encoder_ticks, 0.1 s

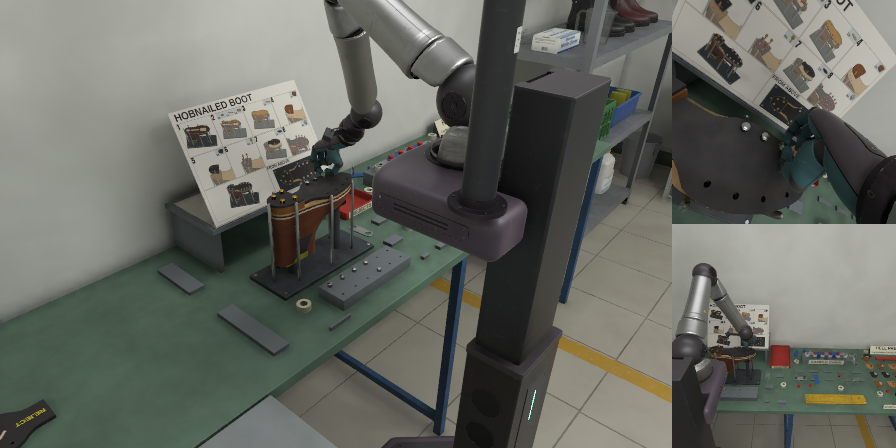R joints -1 60 -26 110 -43 -39 42, 538 -122 217, 6 1 -100, 100 0 6, 0, tips 16 39 100, 18 59 109, 6 45 63, -10 43 56, -22 41 51. Torso joints 940. Base. Camera -424 847 846, 60 -63 -49, -73 -69 0
2035,2728,1748,3295,1557,1602,2524,0,16,39,100,18,59,109,6,45,63,-10,43,56,-22,41,51,940,0,0,2048

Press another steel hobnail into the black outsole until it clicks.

2033,2746,1750,3291,1565,1606,2518,0,20,58,92,25,30,88,6,44,63,-10,43,57,-22,41,51,938,0,0,2048
